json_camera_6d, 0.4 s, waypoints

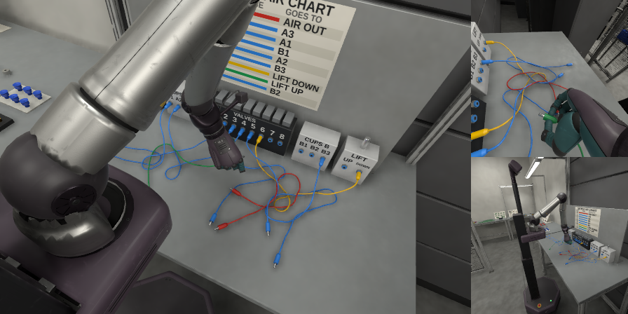R 4 12 806, 17 30 94, 42 84 -34, 1, tips 18 35 106, 19 57 107, 6 45 62, -10 43 56, -22 42 51. Base. Camera 1584, 7 -65 -76
{"arm": {"position": [0.004, 0.012, 0.806], "rotation": [0.893, -0.450, -0.024, 0.416, 0.843, -0.342], "gripper": 0.001, "thumb": [0.018, 0.035, 0.106], "index": [0.019, 0.057, 0.107], "middle": [0.006, 0.045, 0.062], "ring": [-0.010, 0.043, 0.056], "little": [-0.022, 0.042, 0.051]}, "base": [0.000, 0.000, 0.000]}

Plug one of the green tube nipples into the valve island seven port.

{"arm": {"position": [0.048, -0.010, 0.829], "rotation": [0.744, -0.654, 0.139, 0.669, 0.732, -0.134], "gripper": 0.000, "thumb": [0.020, 0.048, 0.099], "index": [0.022, 0.045, 0.100], "middle": [0.006, 0.045, 0.062], "ring": [-0.010, 0.043, 0.056], "little": [-0.021, 0.042, 0.051]}, "base": [0.000, 0.000, 0.000]}
